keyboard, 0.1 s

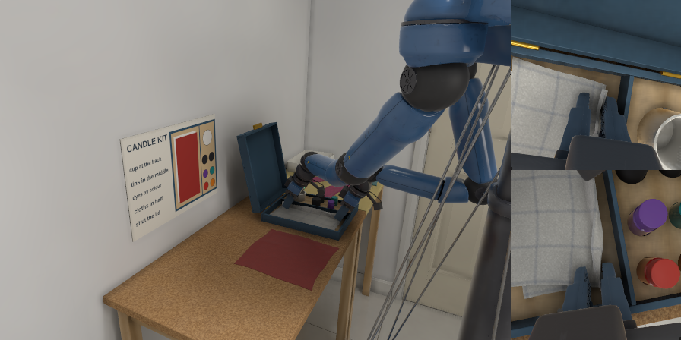R 316 593 1199, -33 89 31, 49 -12 87, 16. L 131 594 1303, -33 89 31, 48 -12 87, 16. Base. Camera 626, 0 33 94, 100 0 0

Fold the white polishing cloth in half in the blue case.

R> d3 r11 s5 L> d3 r11 s5
